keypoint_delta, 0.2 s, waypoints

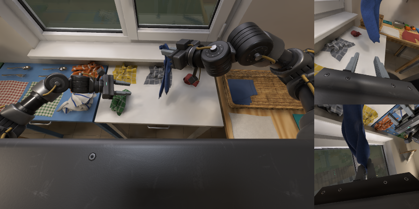R 33 355 401, -64 42 64, -71 0 -71, 6. L -147 548 354, 89 43 16, 16 5 -99, 44. Base. Head 0 64. Camera 1539, 0 90 44, 100 0 0

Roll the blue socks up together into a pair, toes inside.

R500500500496500497503500503 L500500500 B500500500
